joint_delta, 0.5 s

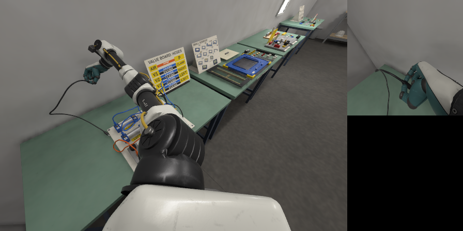R joints 52 58 45 81 -78 2, 523 -611 291, 27 65 -71, 93 -38 0, 2, tips 18 34 106, 19 57 107, 6 46 62, -10 43 56, -23 42 51. Torso joints 440. Base. Head -85 49. Camera 0 -84 680, 6 -65 -76, -100 -9 0

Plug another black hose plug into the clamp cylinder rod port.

R501500499500500499498t501510496i502489493m500500499r500501499l500500500 B425447569
